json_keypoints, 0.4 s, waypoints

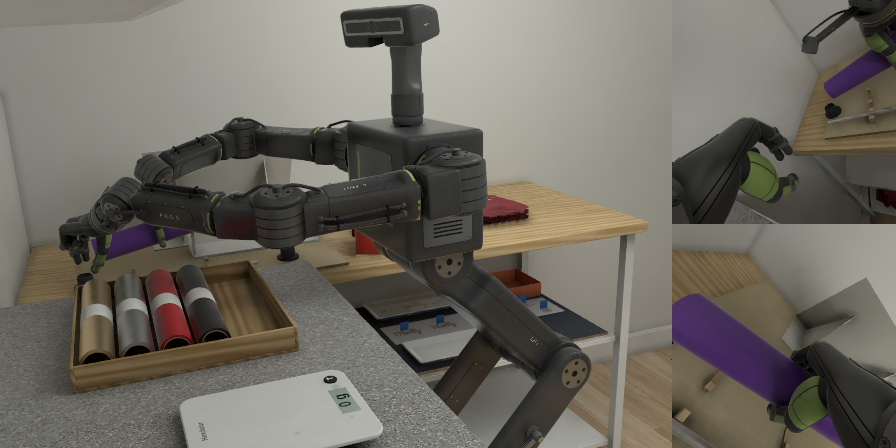R 479 -432 100, -15 -9 -98, 4 -100 9, 35, tips 16 20 124, 21 71 125, 4 69 125, -13 72 121, -28 79 109. L 653 -160 153, 18 -30 -94, -47 81 -35, 26, tips 15 -26 124, 24 -67 125, 6 -67 125, -10 -40 66, -21 -39 60. Base. Camera 676 1234 579, -35 -89 -28, -92 38 -5
{"right": {"points": [497.3, -421.0, 218.4, 478.1, -404.5, 97.9, 480.2, -459.4, 102.6], "thumb": [16.2, 19.6, 123.7], "index": [20.6, 70.9, 124.7], "middle": [3.9, 68.5, 125.3], "ring": [-12.8, 72.3, 121.2], "little": [-27.6, 78.8, 108.9]}, "left": {"points": [631.4, -124.7, 265.6, 642.5, -141.8, 145.2, 664.1, -178.8, 161.1], "thumb": [15.1, -26.5, 124.3], "index": [23.6, -67.1, 125.4], "middle": [6.0, -67.3, 125.4], "ring": [-10.0, -40.1, 66.3], "little": [-21.5, -38.5, 59.6]}, "base": [0.0, 0.0, 0.000]}

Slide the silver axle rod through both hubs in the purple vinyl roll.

{"right": {"points": [569.3, -388.3, 253.9, 519.9, -417.6, 146.6, 535.1, -453.5, 157.0], "thumb": [16.2, 47.7, 116.6], "index": [20.3, 54.2, 120.9], "middle": [4.7, 59.6, 122.2], "ring": [-12.6, 69.0, 120.5], "little": [-27.5, 77.2, 109.0]}, "left": {"points": [631.8, -124.1, 264.9, 642.9, -141.2, 144.4, 664.6, -178.3, 160.5], "index": [23.9, -66.5, 125.7], "ring": [-10.1, -39.8, 65.6], "little": [-21.2, -38.4, 59.6]}, "base": [-0.1, 0.1, 0.000]}
